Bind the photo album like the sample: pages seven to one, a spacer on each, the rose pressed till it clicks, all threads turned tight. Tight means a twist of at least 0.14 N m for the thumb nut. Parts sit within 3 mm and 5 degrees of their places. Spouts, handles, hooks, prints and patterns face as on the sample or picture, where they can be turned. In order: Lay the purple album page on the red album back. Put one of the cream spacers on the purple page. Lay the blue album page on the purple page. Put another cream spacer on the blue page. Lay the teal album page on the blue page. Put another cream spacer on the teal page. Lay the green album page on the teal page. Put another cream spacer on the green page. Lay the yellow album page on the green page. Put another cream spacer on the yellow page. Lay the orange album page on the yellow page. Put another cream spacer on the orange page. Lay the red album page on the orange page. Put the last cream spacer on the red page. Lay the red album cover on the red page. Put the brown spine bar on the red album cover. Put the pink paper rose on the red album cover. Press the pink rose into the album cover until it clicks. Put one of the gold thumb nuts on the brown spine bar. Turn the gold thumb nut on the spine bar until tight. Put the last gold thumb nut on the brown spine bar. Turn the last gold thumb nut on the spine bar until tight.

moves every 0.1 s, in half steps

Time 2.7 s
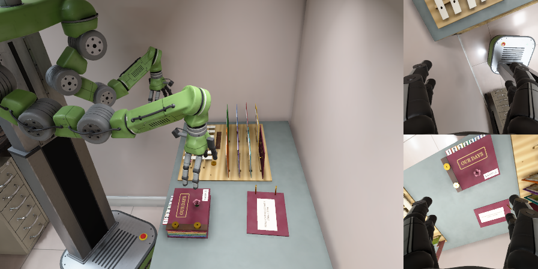C535 R491659426500600500545500590126t518426647i518574647m482574647r482426647e416613432 L438678578500600500455500411126t518574647i518426647m482426647r482574647e386635525

R496498499 L498498499
hold
R499500497498496499500
R499506496494490498500
R501512492489484496500
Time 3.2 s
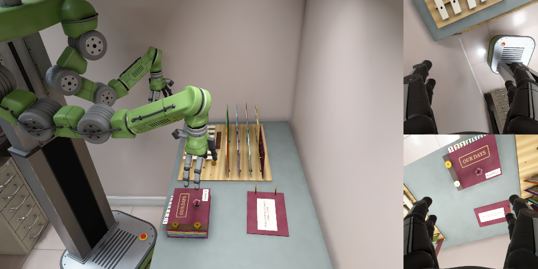C535 R492660425501600497540503592126t518426647i518574647m482574647r482426647e416613433 L438678578500600500455500410126t518574647i518426647m482426647r482574647e386635526

R502514488485478495500
R505518487483472494500
R508520484479464493500
R511520483473458492500
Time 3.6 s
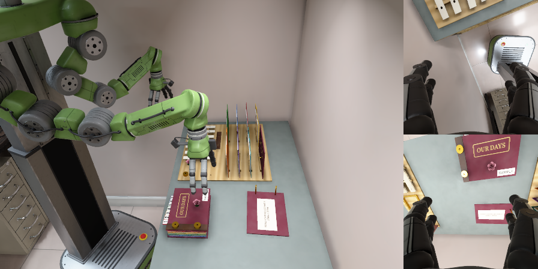C535 R494664422508598483517515597126t518426647i518574647m482574647r482426647e414617435 L438678578500600500455500410126t518574647i518426647m482426647r482574647e386635526

R513522481469452493500
R517518483464448493500
R520514486459442496500
R523510489453436496500
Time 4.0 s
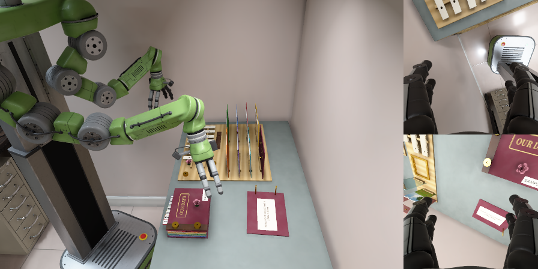C535 R499668418522590462478542588126t518426647i518574647m482574647r482426647e410624439 L438678578500600500455500410126t518574647i518426647m482426647r482574647e386635526

R527504497448432496500
R528498504443428499500
R529490513436424500500
R530482528429422502500
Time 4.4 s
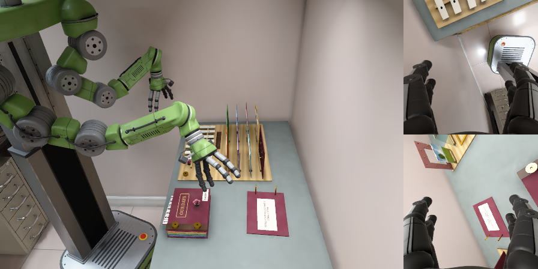C535 R507666419549569446441571537126t518426647i518574647m482574647r482426647e402634444 L438678578500600500455500410126t518574647i518426647m482426647r482574647e386635526

R527474542422422504500
R523466559416422502500
R517460578410420502500
R509458593406424500500
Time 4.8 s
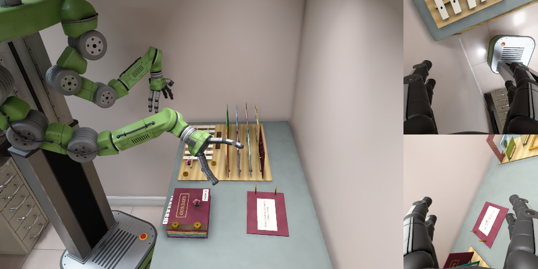C535 R513658434579536450441565452126t518426647i518574647m482574647r482426647e390643448 L438678578500600500455500410126t518574647i518426647m482426647r482574647e386635526

R503456599407430494500
R502456594415436489500
R508458577430444483500
R520462552446452479500
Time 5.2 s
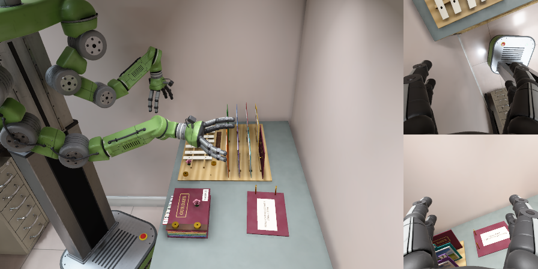C535 R516648454598505479478524405126t518426647i518574647m482574647r482426647e381649448 L438678578500600500455500410126t518574647i518426647m482426647r482574647e386635526

R528470529463458478500
R530476517473460482500
R522482514476458483500
R512490513478458486500
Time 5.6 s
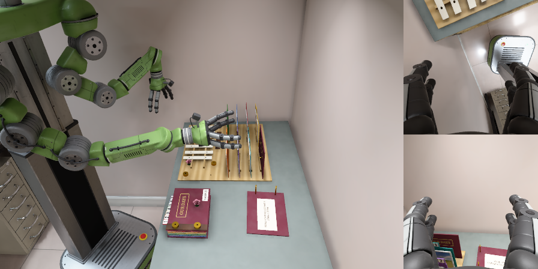C535 R522643459599491510510503401126t518426647i518574647m482574647r482426647e383649444 L439678578500600500455500411126t518574647i518426647m482426647r482574647e386635526

R505500510476458489500e520482473
R500506506476458491500
R495518502474458497500
R489526494470458500500
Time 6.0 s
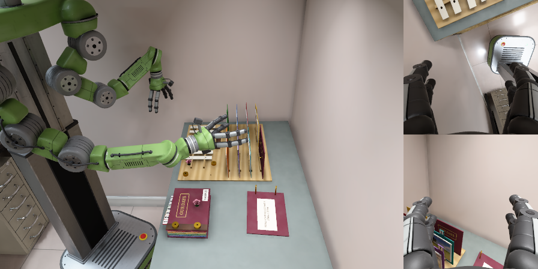C535 R522646462591491541540482410126t518426647i518574647m482574647r482426647e387645438 L438678578500600500455500410126t518574647i518426647m482426647r482574647e386635526

R483532489465460502500
R474538489456460503500
R468542489442458501500
R463544485429456496500
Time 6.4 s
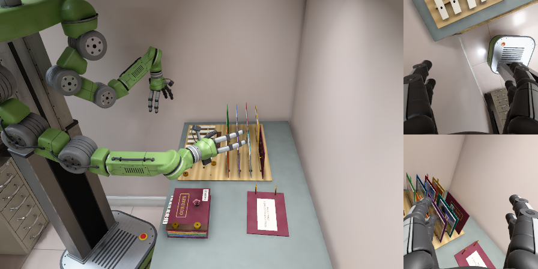C535 R516656462574513566563452439126t518426647i518574647m482574647r482426647e392641432 L438678578500600500455500410126t518574647i518426647m482426647r482574647e386635526

R459550472419454494500e531462473
R457556455416454497500e530460475
R455556435417456500500e528460476 Le500502500
R453554417420458503500 L496500499
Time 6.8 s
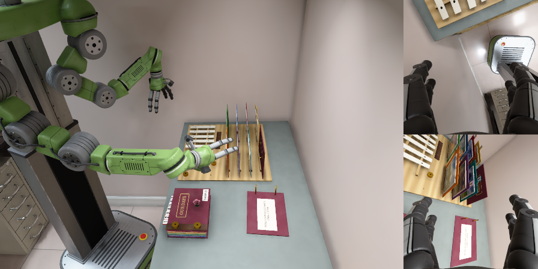C535 R506670451551554567572431501126t518426647i518574647m482574647r482426647e398634426 L438678578500600500455500410126t518574647i518426647m482426647r482574647e386635526

R452546402425460507500
R449538393431464514500
R449524388436468518500
R450512386443472518500
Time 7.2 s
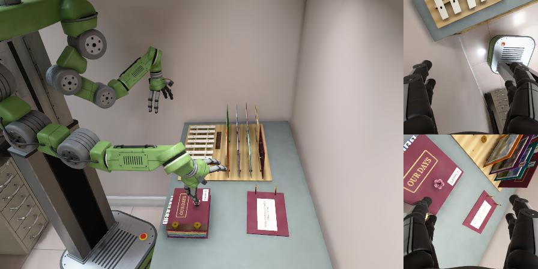C535 R494678427529586542571451551126t518426647i518574647m482574647r482426647e401628422 L438678578500600500455500410126t518574647i518426647m482426647r482574647e386635526

R449504388448476520500
R450496397455478520500
R455486405461482520500
R460484417465486519500
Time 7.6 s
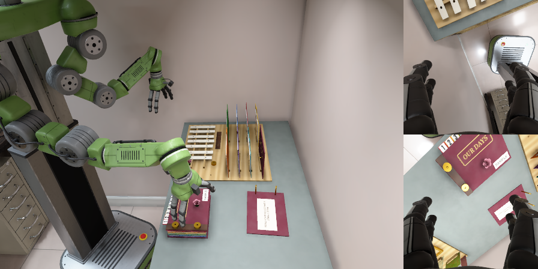C535 R483678405511598516565481573126t518426647i518574647m482574647r482426647e403623419 L438678578500600500455500410126t518574647i518426647m482426647r482574647e386635525

R466482430471488517500
R472484443478492513500
R477484458484494509500
R482488472489496507500
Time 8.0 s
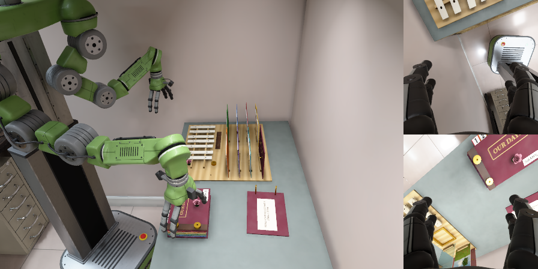C535 R478675394502600502561498579126t518426647i518574647m482574647r482426647e404620417 L438678578500600500455500410126t518574647i518426647m482426647r482574647e386635526

R490494486494498504500
R496496494
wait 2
R497500501
hold
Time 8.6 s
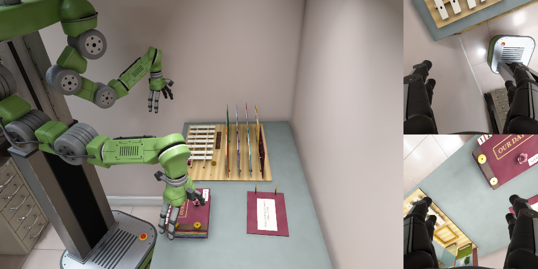C535 R477675392500600500561500579126t518426647i518574647m482574647r482426647e404620417 L438678578500600500455500410126t518574647i518426647m482426647r482574647e386635526

hold
R496498501
hold
hold
hold
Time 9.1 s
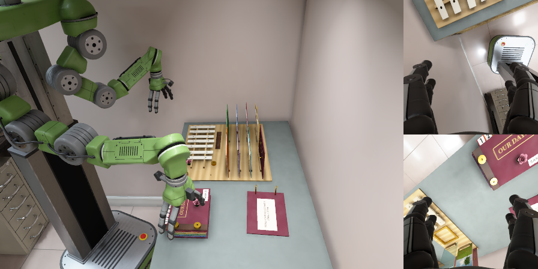C535 R477675392500600500561500579126t518426647i518574647m482574647r482426647e404620417 L438678578500600500455500410126t518574647i518426647m482426647r482574647e386635526

B502498505
B508494516
B516489531
B523484545
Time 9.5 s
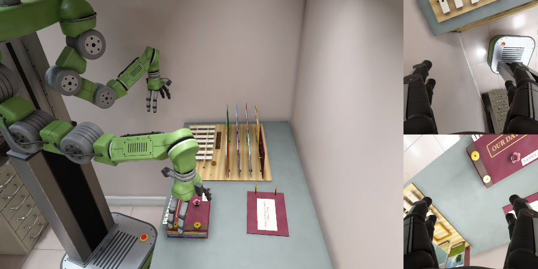C535 R485674397501600500556500583126t518426647i518574647m482574647r482426647e409620416 L434678580500600500461500408126t518574647i518426647m482426647r482574647e386635524

B529480556
B534477564
B537476569
B537475572
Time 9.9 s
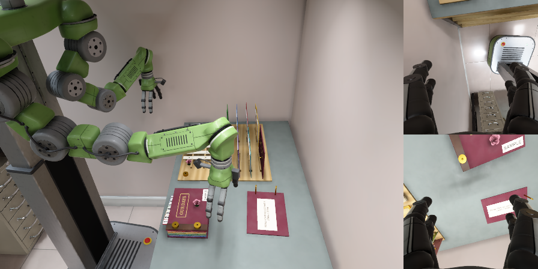C535 R512675410500600501538499592126t518426647i518574647m482574647r482426647e432620415 L426678579500600500481500402126t518574647i518426647m482426647r482574647e388635516

R497498503 B536476570
B534478565
B530480558
B524483548
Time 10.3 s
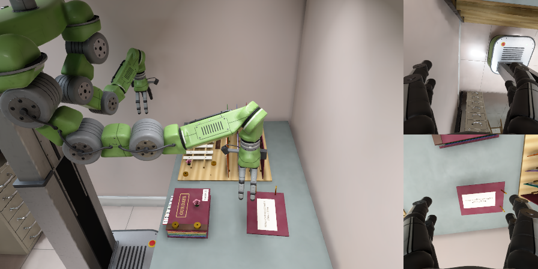C535 R533675428500600500520500598126t518426647i518574647m482574647r482426647e454620418 L417678578500600500500500400126t518574647i518426647m482426647r482574647e392635508

B518487536
B511493521
hold
hold
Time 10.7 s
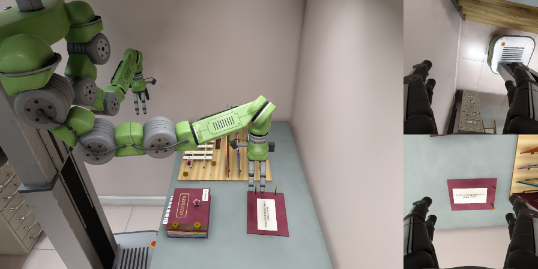C535 R539675434500600500514500599126t518426647i518574647m482574647r482426647e462620421 L414678577500600500505500400126t518574647i518426647m482426647r482574647e394635506

hold
hold
hold
hold
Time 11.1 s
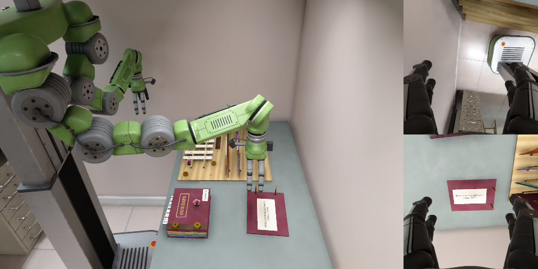C535 R538675435500600500514500599126t518426647i518574647m482574647r482426647e462620421 L414678578500600500505500400126t518574647i518426647m482426647r482574647e394635506

hold
hold
hold
R504502499498500493500 L507498505500508500500t500499500i500501500m500501500r500499500
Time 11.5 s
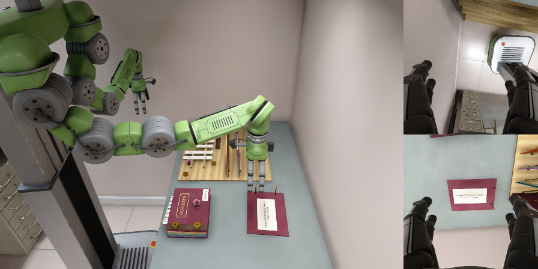C535 R538675434501600500514500599126t518426647i518574647m482574647r482426647e462620420 L414678578500600500504500400126t518574647i518426647m482426647r482574647e394635506

R516510497497500484500 L520498509500516500500t500493500i500507500m500507500r500493500
R533518497497500473500 L536500517500528500500t500488500i500512500m500512500r500488500
R546526495495500462500 L553500525500540500500t500489500i500512500m500512500r500488500
R560532494494500451500 L568498531501550498500t500491500i500511500m500511500r500489500
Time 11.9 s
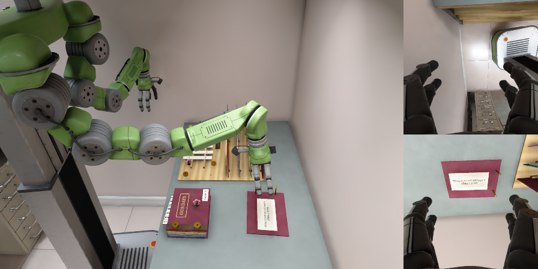C535 R548680434523597497514500599126t518426647i518574647m482574647r482426647e459627421 L424678582499600500479499402107t518562647i518438647m482438647r482562647e396634512

R566538494492500444500 L574498531501558498500t500494500i500511500m500511500r500489500
R561534494491500448500 L572498519501562498500t500495500i500511500m500511500r500489500
R553528496493500455500 L571498504501562498500t500495500i500511500m500511500r500489500
R538518495496500464500 L564496487501562498500t500493500i500511500m500511500r500489500
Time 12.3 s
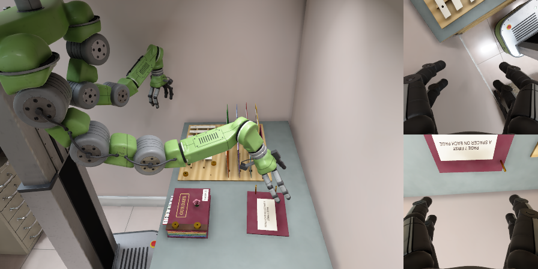C535 R562686433554584492514500599126t518426647i518574647m482574647r482426647e453637421 L440678586499600499437499422088t518555647i518451647m482451647r482549647e402633521

R523514495498500476500 L559496472501562498500t500492500i500511500m500511500r500489500
R510506495498500487500 L555496465501562498500t500492500i500511500m500511500r500489500
L553498459501560498500t500492500i500512500m500512500r500488500
R498498499 L549498458501560498500t500491500i500512500m500512500r500488500e509502493
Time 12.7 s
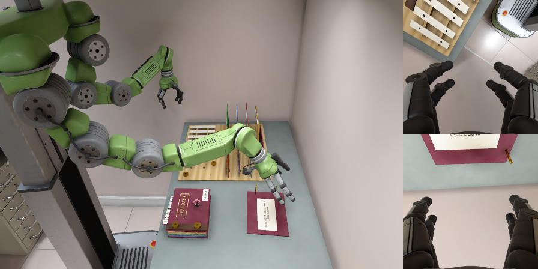C535 R564688432561579491514500599126t518426647i518574647m482574647r482426647e451640421 L453678578500600500409500459065t518545647i518464647m482464647r482536647e404631520

L545498457500562500500t500491500i500512500m500512500r500488500e511506493
L543498456500562500500t500490500i500513500m500513500r500488500
L543498456499560497500t500488500i500506500m500506500r500494500
Re502496501 L540498455499560497500t500488500i500506500m500506500r500494500e508504495
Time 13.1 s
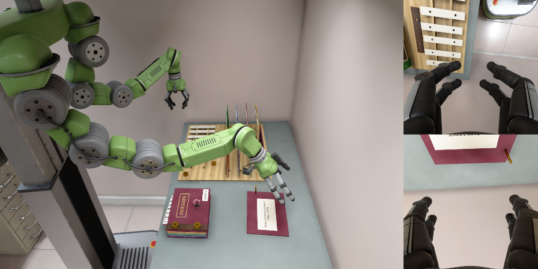C535 R564688432561579491514500599126t518426647i518574647m482574647r482426647e451641421 L463678569500600500400500505040t518532647i518476647m482476647r482525647e406632519

L535498455500562500500t500487500e508502495
L533498455500562500500t500498499i500507499m500507499r500493499e508496495
L531498454498562499500t500494497i500512496m500512496r500488496e508498495
L529496455498562499500t500498499i500501499m500501499r500498499e506502494
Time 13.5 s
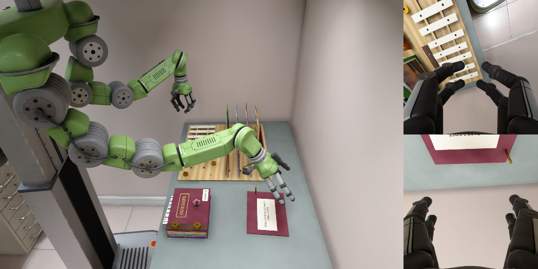C535 R564688432561579491515500599126t518426647i518574647m482574647r482426647e450640421 L470677559500600500414500551023t518524645i518484645m482484645r482516645e408632517

L528492459500560500500t500496501i500497501m500497501r500503501e508498495
L527488461500560500500e510498495
L525484460498562499500i500496501m500496501e511496498
L526482463498562499500e515496499
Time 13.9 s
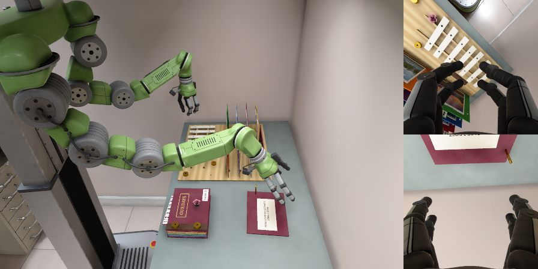C535 R564688432561579491515500599126t518426647i518574647m482574647r482426647e450640421 L477675550500600500446500584026t518521647i518479647m482479647r482521647e410631516

L529480466501562498500r500501500e519494500
L530480470500562500500e525494502
L534478472500562500500e530492504
Re502500501 L537478473498560499500e529482502
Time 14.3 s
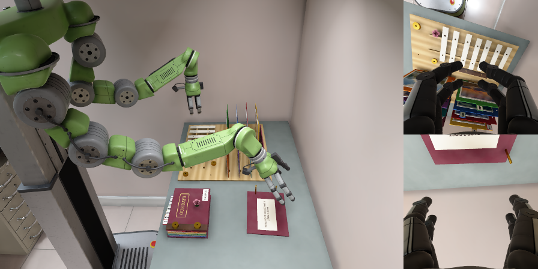C535 R564688432561579491515500599126t518426647i518574647m482574647r482426647e450640421 L484671544500600500490500600027t518521647i518478646m482478646r482521647e414630516

L539480474498562499500e531482503
L540478476501562498500e535488502
Re502502501 L540478476501562498500e535482502
L543478475500562500500
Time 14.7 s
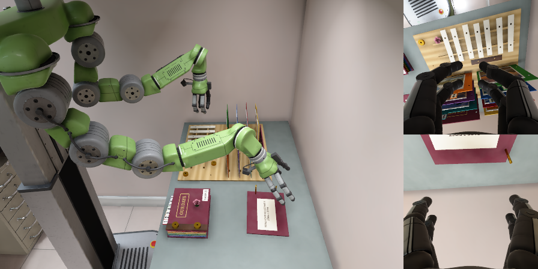C535 R564688432561579491515500599126t518426647i518574647m482574647r482426647e450640421 L494666539500600500537500593027t518521647i518478646m482478646r482522647e422625516

L543478475500562500500
L542480477501560498500
L542480477499560497500
L542478477498562499500
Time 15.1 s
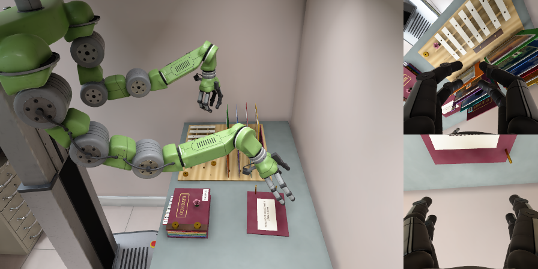C535 R564688432561579491515500599126t518426647i518574647m482574647r482426647e450640421 L504662534500600500575500566027t518521647i518478646m482478646r482522647e430619516

L542478477500562500500
L544478478501562498500
L545478476501560498500
L544480478501558498500
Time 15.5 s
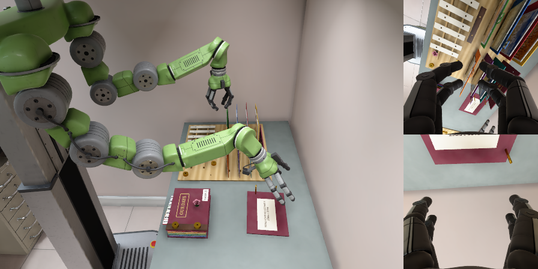C535 R564688432561579491515500599126t518426647i518574647m482574647r482426647e450640421 L514658529499600500597501525027t518521647i518478646m482478646r482522647e439612516

L544484478499556497500
L543490481499546497500
L540494484501534498500
L531498490501520498500
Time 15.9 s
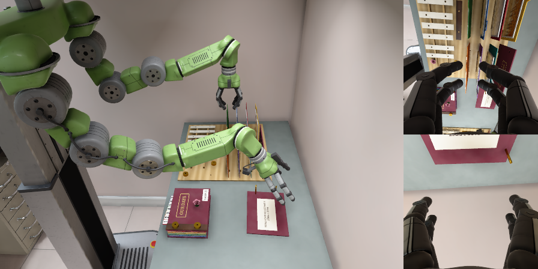C535 R564688432561579491515500599126t518426647i518574647m482574647r482426647e450640421 L524656525500600500600500493027t518521647i518478646m482478646r482522647e447607515

Re504496501 L521500495501508498500e525504501
L510500497e516508502
hold
hold
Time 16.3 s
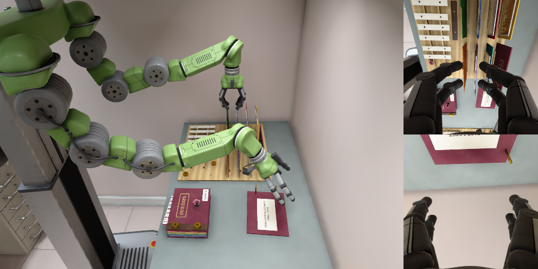C535 R564688432561579491514500599126t518426647i518574647m482574647r482426647e450640421 L526657525500600500600500491027t518521647i518478646m482478646r482522647e450608515

hold
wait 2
L496498499
R499498497 L494498498500502500500
hold
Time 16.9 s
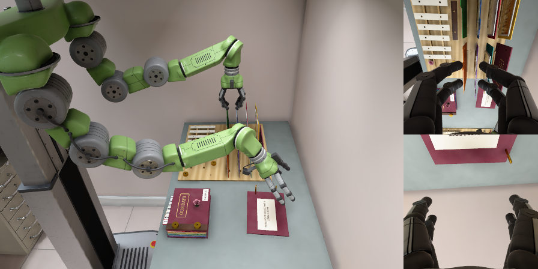C535 R564688432561579491514500599126t518426647i518574647m482574647r482426647e450640421 L526657525500600500600500491027t518521647i518478646m482478646r482522647e450608515

hold
hold
R498502499 L498502499
R498514499e504512501 L498514499e506516502
R498530499e504530501 L498530499e506534502
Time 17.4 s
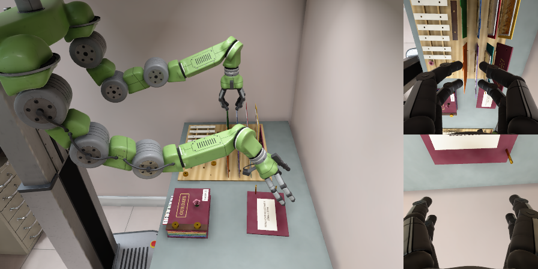C535 R564689432561579491515500599126t518426647i518574647m482574647r482426647e450641421 L526658524500600500600500491027t518521647i518478646m482478646r482522647e450609515

R498544499e504542501 L496546499e504544501
R498550499e504544501 L498552499e504548501
R498550499e502544501 L498550499e504550501
R496546499e502542501 L496544499e504546501
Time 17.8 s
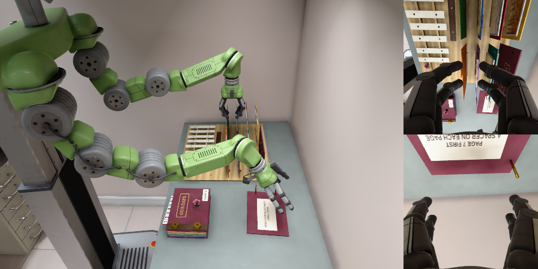C535 R564700432561579491515500599126t518426647i518574647m482574647r482426647e450651421 L526669525500600500600500491027t518521647i518478646m482478646r482522647e450620515

R496540499e504540501 L496540499e504542501
R496536499e504540501 L496536499e504540501
R498528499e504538501 L496528499e506534502
R498514499e504522501 L498514499
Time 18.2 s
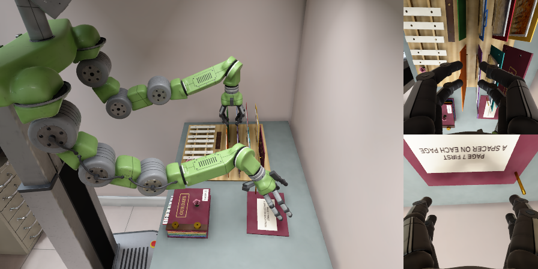C535 R564709432561579491514500599126t518426647i518574647m482574647r482426647e450661421 L526678524500600500600500491027t518521647i518478646m482478646r482522647e450629515

hold
hold
hold
hold
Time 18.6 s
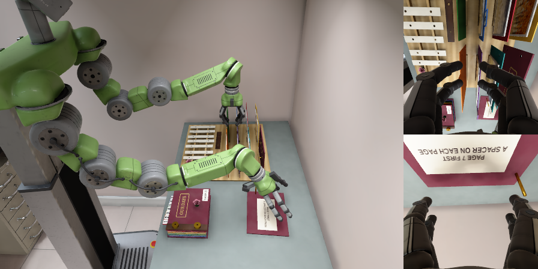C535 R564709432561579491514500599126t518426647i518574647m482574647r482426647e450661421 L526678525500600500600500491027t518521647i518478646m482478646r482522647e450629515

R504504499
R511508498501500498500
R523514495499500496500
R529520496499500496500
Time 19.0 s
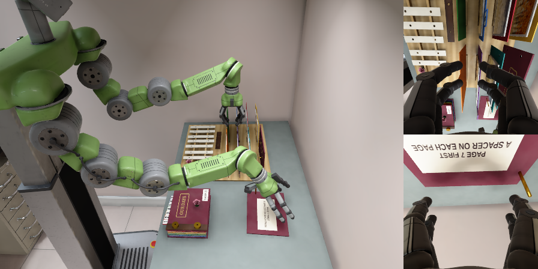C535 R567711432562578491515500599126t518426647i518574647m482574647r482426647e453660421 L526678525500600500600500491027t518521647i518478646m482478646r482522647e450630515

R532524494499500496500
R532528494500500494500
R525528496
R514526497
